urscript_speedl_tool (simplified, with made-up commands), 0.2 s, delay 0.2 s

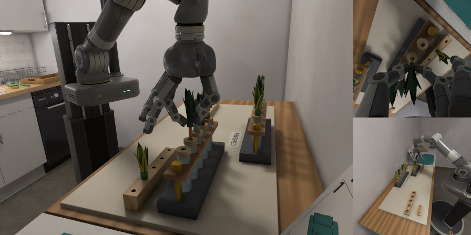R 21 178 559, -3 99 12, -98 -1 -19, 11, tips 0 -19 176, 30 101 173, 0 15 178, -30 107 171. Camera 380, -2 30 95, 100 5 0

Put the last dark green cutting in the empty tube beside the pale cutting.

speedl(in_tool([0.004, -0.001, 0.025, 0.00, 0.00, 0.00]), a=5)
rq_move(255)
set_thumb([0.000, 0.000, 0.000])
set_index([0.000, 0.000, 0.000])
set_middle([0.000, 0.000, 0.000])
set_ring([0.000, 0.000, 0.000])
